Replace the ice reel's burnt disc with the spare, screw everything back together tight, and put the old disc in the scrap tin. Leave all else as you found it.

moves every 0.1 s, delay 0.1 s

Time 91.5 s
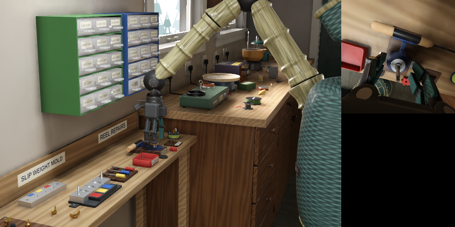C513 R484636709500600500535500594067e573497701

R501477499
R501470499
R502472501
R505479505
R510488514
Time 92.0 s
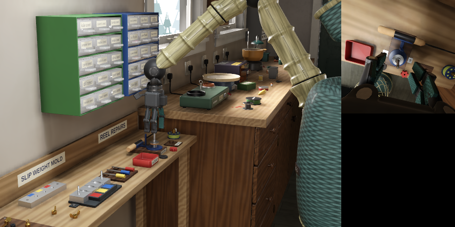C513 R485622710500600500535500594067e581492700

R516494527e517499518
R520500537e518501524
R520503543e516503525
R518506544e514505525
R517507544e513507524
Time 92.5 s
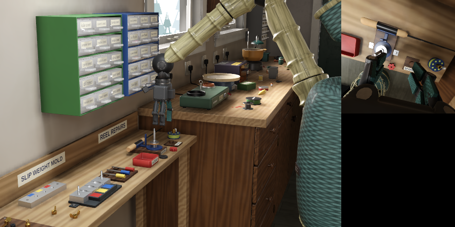C513 R494622727500600500535501594067e590493712

R517509544e511508523
R517510545e509509524
R515513544e507511524
R513516543e504513524
R509519537e499514521
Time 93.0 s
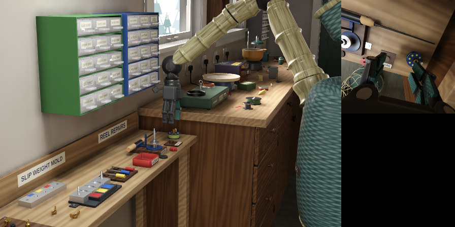C513 R502629752500600499535501594067e595499727

R504520526e494513516
R500517515e492510509
R499509505e494505503
Re498501500
hold
